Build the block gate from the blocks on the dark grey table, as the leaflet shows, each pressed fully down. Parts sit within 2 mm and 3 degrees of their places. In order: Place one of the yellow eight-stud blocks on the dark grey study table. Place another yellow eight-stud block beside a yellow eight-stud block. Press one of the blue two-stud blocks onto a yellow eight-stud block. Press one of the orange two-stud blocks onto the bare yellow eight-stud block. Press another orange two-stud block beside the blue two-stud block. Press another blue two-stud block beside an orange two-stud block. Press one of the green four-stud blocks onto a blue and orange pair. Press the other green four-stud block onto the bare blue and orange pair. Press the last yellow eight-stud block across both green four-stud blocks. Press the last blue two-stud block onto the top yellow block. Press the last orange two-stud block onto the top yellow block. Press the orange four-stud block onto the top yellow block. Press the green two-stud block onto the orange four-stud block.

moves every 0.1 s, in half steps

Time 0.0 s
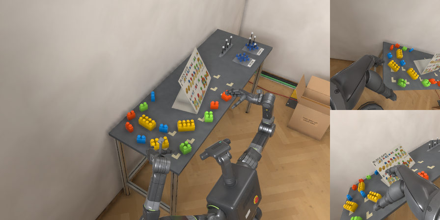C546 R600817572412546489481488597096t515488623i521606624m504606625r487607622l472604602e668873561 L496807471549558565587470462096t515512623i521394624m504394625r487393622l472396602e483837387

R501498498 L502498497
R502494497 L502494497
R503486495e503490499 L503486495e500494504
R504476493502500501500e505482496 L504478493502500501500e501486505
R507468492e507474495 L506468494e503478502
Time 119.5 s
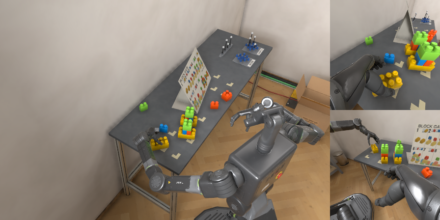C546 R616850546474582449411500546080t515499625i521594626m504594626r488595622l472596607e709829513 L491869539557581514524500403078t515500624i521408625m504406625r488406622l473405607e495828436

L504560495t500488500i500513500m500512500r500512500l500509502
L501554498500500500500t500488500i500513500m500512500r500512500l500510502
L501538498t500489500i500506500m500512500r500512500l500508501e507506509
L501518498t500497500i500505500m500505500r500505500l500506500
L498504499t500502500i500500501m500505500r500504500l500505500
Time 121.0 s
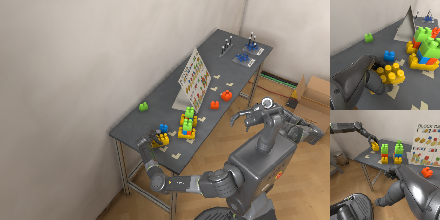C546 R616850546474582449411500546080t515499625i521594626m504594626r488595622l472596607e709829513 L493870541556581516528500404050t516488624i521422625m504422625r487422622l472423609e496829436

L528420540500470500500t498489499l501500500
L532424546500466500500t499484498i500508499m500504499
L537434550501464498500t500478497i500511498m500505499l500501500
L539440551501464498500t500474496i500513498m500506499r501503500l500501500
L539446551500464500500t501473495
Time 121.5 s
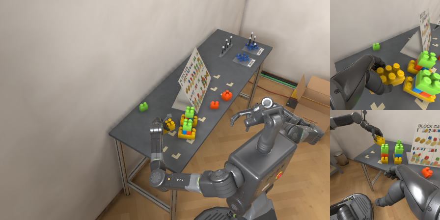C546 R616850546474582449411500546080t515499625i521594626m504594626r488595622l472596607e709829513 L502853554549581533556500417050t515487624i521422626m504422625r488422622l473422609e494825438

L539448549502464501500
L549446540503464499500t500475496i499513498
L559440531503462499500t500476496
L568440523500462500500e525494552
L572448518500464500500t500477496i500512498
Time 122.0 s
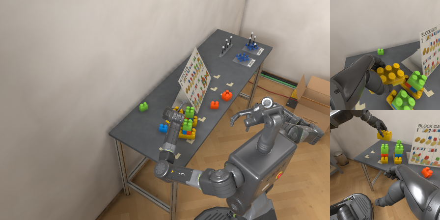C546 R616850546474582449411500546080t515499625i521594626m504594626r488595622l472596607e709829513 L517838563535581548580501440050t515487624i521422626m504422626r488422622l473422609e500824450

L571466520500464500500t500478496r500503499
L571480527500464500500l500501500
L568494530500464500500
L565502531500464500500
L558514528500468500500e565492561
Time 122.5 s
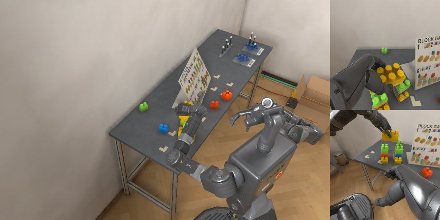C546 R616850546474582449411500546080t515499625i521594626m504594626r488595622l472596607e709829513 L535836571518580557595501470050t515487624i521422626m504422626r488422621l473422609e516824467

L547524524500474500500e549486546
L526530512e521486525
L508528501500496500500e500488506
L495518496e494492500
hold
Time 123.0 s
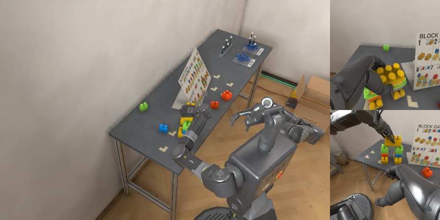C546 R616850546474582449411500545080t515499625i521594626m504594626r488595622l472596607e709828513 L539842573512581558598501478050t515487624i521422626m504422626r488422621l473422609e521821472

hold
hold
L503498499500500500500
hold
L499498497
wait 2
